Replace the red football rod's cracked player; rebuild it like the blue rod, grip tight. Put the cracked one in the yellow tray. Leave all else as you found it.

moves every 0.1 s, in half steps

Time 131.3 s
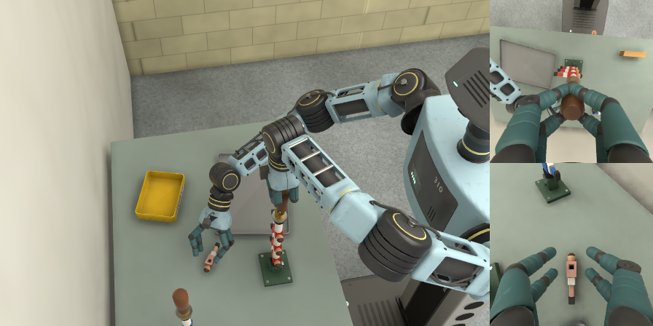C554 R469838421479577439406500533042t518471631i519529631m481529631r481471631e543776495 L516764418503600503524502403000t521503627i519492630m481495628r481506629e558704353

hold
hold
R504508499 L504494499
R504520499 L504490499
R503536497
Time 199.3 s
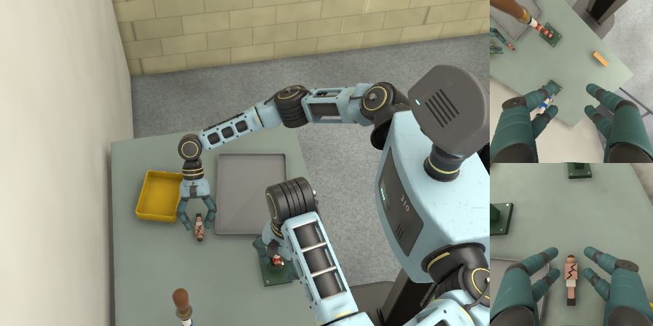C554 R460839445507577436401500489036t518474631i519526631m481526631r481475631e528773496 L514751370499600500577500436041t519529631i519472631m481472631r481529631e548718305

hold
hold
R502510499
R502522501
R502536501500498500500
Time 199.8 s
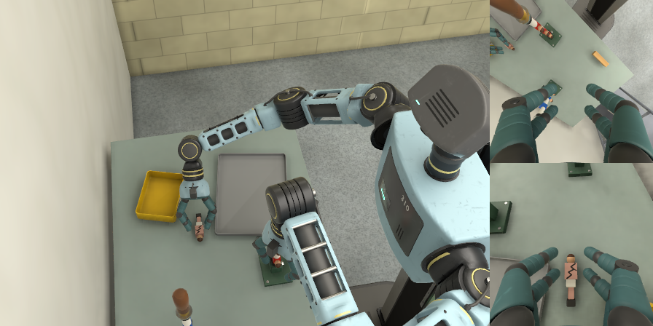C554 R460841445507577436401500489036t518474631i519526631m481526631r481475631e528773495 L514751370499600500577500436041t519529631i519472631m481471631r481529631e548718305

R502544501
R502544501
R502538499
R504524499
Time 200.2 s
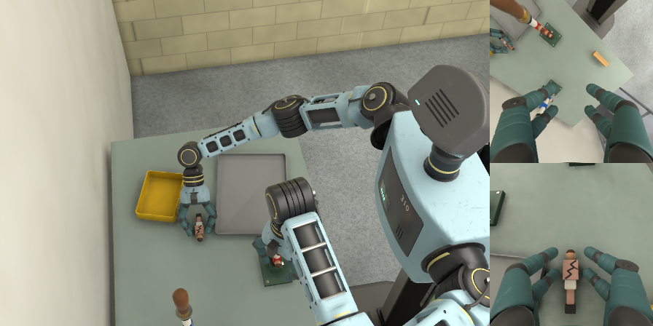C554 R460848445508576436401500488036t518474631i519526631m481526631r481475631e526776489 L514751370499600500577500436041t519529631i519472631m481471631r481529631e548718305

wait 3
R502498499
hold
hold
Rt500510501i500496501m500495500r500504501
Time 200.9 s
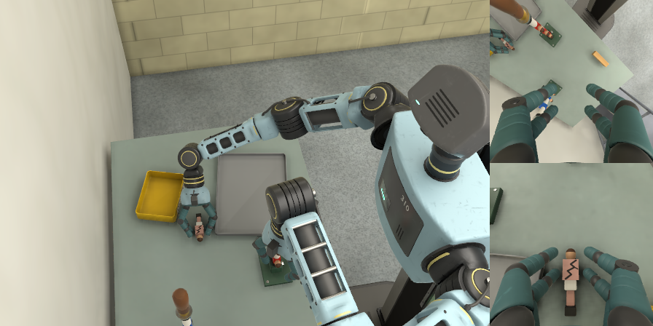C554 R460849445508577436401500488035t518474631i519526631m481526631r481475631e526776488 L514751370499600500577500436041t519529631i519472631m481472631r481529631e548718305

hold
Rt500505500i500495500m500495500r500504500
Rt500503500i500494500m500495500r500505500
Ri500497500m500497500r500503500
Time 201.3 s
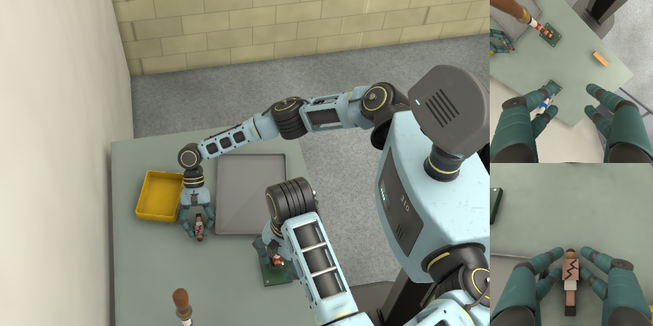C554 R460849445508577436401500488021t518482631i519520631m481520631r481480631e526776488 L514751370499600500577500436041t519529631i519472631m481472631r481529631e548718305

Rt500505498i500495498m500495498r500505498
Rt500507497i500490496m500490496r500510496
R502496499t500499500i500498500m500497500r500503500
R504480499m500497501
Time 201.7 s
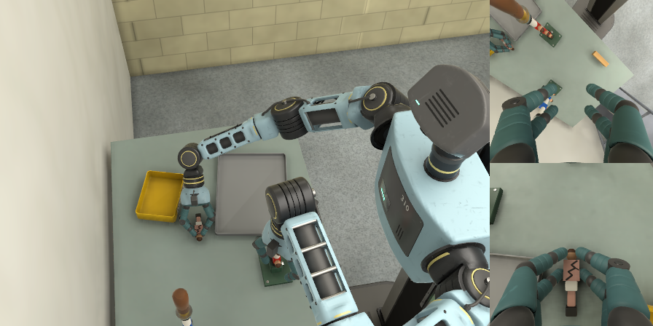C554 R460849445508577436401500488012t518486630i519514630m481519631r481481631e526776488 L514751370499600500577500436041t519529631i519472631m481472631r481529631e548718305

R502458499r500503501
R502430501500502500500
R499410502500504500500m500496499e510466551
R494410508500512500500r500505499
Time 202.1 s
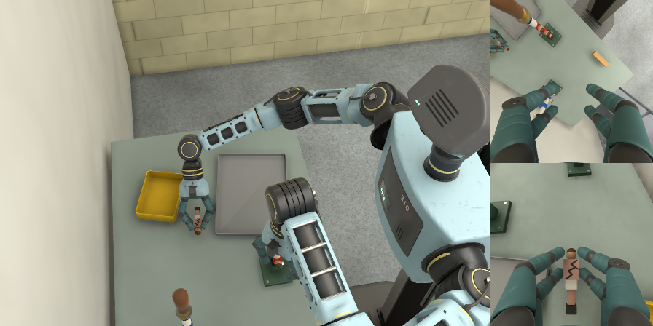C554 R460838445506577436400500490017t518483631i519516631m481518632r481481632e528773495 L514751370499600500577500436041t519529631i519472631m481472631r481529631e548718305

R486422515500522500500m500495499
R475442522498532501500
R469460528498540501500m500495498r500506498
R466476531498544501500
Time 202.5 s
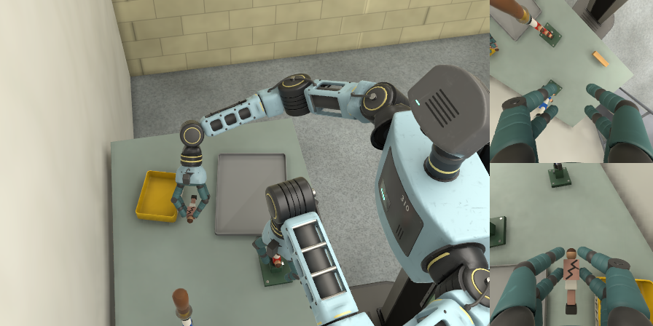C554 R455828449494577436400500509017t518483631i519516631m481518632r481482632e530769503 L514751370499600500577500436041t519529631i519472631m481472631r481529631e548718305

R466484531500546500500m500494498
R464488534500546500500r500506498
R464490532500546500500r500507498
R464490532500546500500m500493498
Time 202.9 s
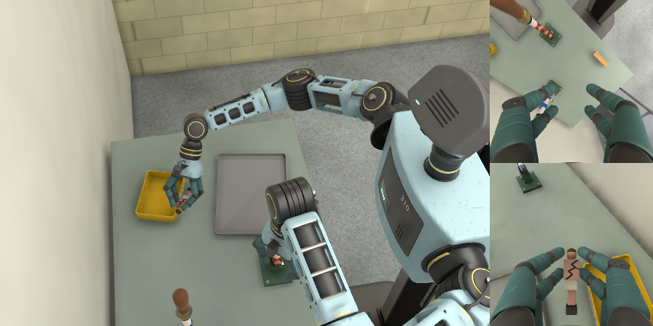C554 R448827455478577440406500535017t518483631i519516631m481518632r481482632e533767506 L514751370499600500577500436041t519529631i519472631m481471631r481529631e548718305

R464490532501546502500
R464488532501546502500m500492497r500507497
R466488531501548502500
R465490530501548502500r500508497
